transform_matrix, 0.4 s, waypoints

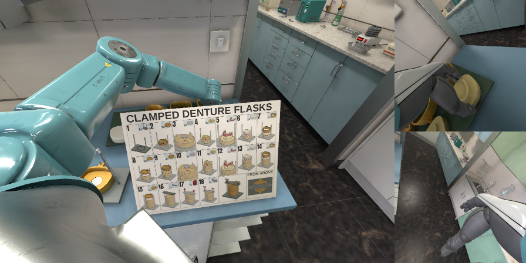R 252 -468 434, 0 0 -100, 100 1 0, 96, tips 15 -12 123, 21 106 124, 4 106 125. L 607 370 36, 0 0 -100, -87 -49 0, 74, tips 15 -4 125, 24 -95 126, 6 -91 125. Base. Head 40 44. Camera 109 53 528, 55 46 -70, 64 -77 0
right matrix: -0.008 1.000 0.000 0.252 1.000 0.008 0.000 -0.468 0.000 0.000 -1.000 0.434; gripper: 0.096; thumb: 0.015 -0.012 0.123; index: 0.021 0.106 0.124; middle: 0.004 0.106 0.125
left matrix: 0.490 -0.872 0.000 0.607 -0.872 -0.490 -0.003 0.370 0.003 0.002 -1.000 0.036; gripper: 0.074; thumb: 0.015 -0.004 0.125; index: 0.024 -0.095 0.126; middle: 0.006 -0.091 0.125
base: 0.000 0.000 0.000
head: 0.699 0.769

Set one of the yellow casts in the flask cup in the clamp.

right matrix: -0.008 1.000 0.000 0.251 1.000 0.008 0.000 -0.468 0.000 0.000 -1.000 0.434
left matrix: 0.490 -0.872 0.001 0.607 -0.872 -0.490 -0.004 0.370 0.004 0.001 -1.000 0.093; gripper: 0.059; thumb: 0.016 -0.024 0.124; index: 0.024 -0.085 0.127; middle: 0.006 -0.079 0.124
